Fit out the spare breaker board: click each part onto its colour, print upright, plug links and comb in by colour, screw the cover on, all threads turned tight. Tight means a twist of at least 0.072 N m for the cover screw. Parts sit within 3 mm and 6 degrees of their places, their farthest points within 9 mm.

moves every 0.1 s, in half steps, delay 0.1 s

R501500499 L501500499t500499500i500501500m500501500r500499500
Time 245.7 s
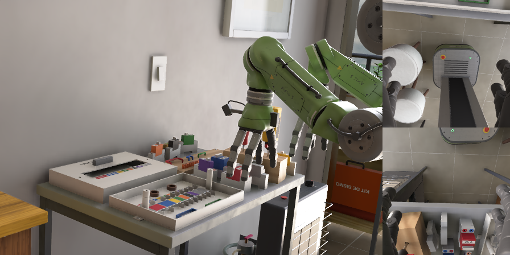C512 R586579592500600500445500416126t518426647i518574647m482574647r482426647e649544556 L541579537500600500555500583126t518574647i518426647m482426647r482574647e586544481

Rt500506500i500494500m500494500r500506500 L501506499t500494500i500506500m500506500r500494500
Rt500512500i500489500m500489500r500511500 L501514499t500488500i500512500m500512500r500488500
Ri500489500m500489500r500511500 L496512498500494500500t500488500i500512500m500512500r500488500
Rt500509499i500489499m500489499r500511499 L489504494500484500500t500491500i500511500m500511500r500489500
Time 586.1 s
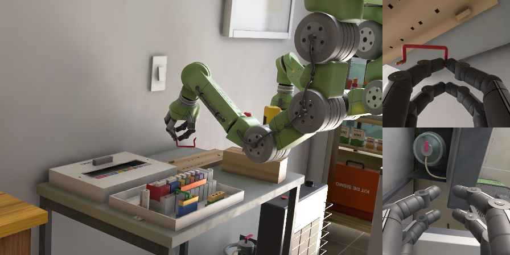C512 R590596715500600500590500456014t519485646i518515647m482515647r482484647e624556650 L495590657479579558406500466000t518506646i518491647m482494646r482505645e557575569

L515500490519478507500
L513500488518478508500
L513500488519480510500
L512500487521480511500
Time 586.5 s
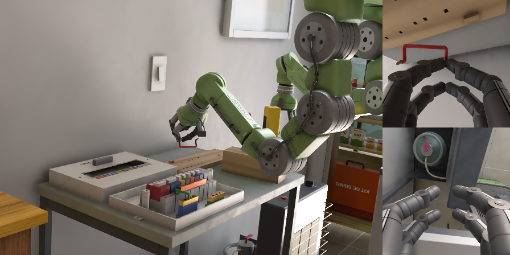C512 R590596715500600500590500456014t519485646i518515647m482515647r482484647e624556650 L498590655465569563413500451000t518506646i518491647m482494646r482505645e566580561

L514502485518480511500
L514502485518480511500
L514502485519480512500
L514504485518480514500
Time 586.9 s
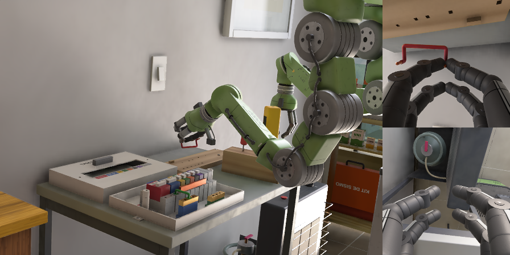C512 R590596715500600500590500456014t519485646i518515647m482515647r482484647e624556650 L500590652450557565421501439000t518506646i518491647m482494646r482505645e574583552

L512506487518480514500
L512508487516480515500
L512512487515482514500
L512518487515482514500
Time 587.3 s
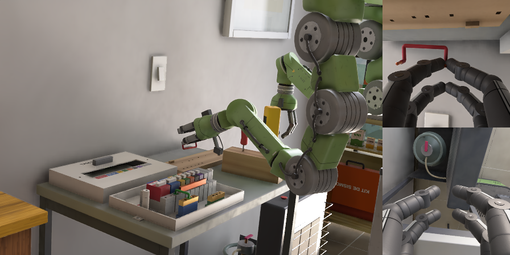C512 R590596715500600500590500456014t519485646i518515647m482515647r482484647e624556650 L502591650435543563431501428000t518506646i518491647m482494646r482505645e579585544

L511524488515482514500
L509528492511488512500
L506530495505494506500
L503520497503496503500
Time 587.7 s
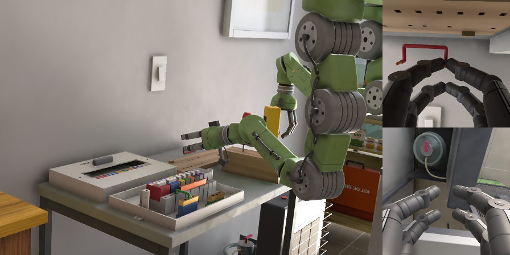C512 R590596715500600500590500456014t519485646i518515647m482515647r482484647e624556650 L504596648426532559438502421000t518506646i518491647m482494646r482505645e581586540

L501508499
hold
hold
Lt500493497i500513494
